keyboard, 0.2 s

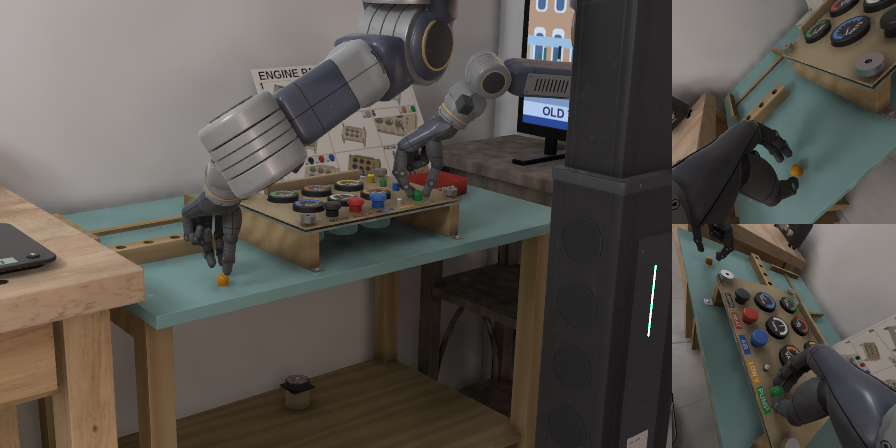R 151 406 1656, 0 100 0, -97 0 23, 12, tips 15 32 124, 24 59 126, 6 59 125, -10 42 57, -22 42 51. L -174 462 1399, 0 100 0, 45 0 -89, 28, tips 15 -26 125, 23 -68 126, 6 -69 125, -10 -40 66, -21 -39 59. Base. Camera 500, 0 27 96, 100 -1 0

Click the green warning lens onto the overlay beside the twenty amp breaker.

R> z4 thumb 0 -4 0 index 0 4 0 middle 0 3 0 L> d1 f9 x1
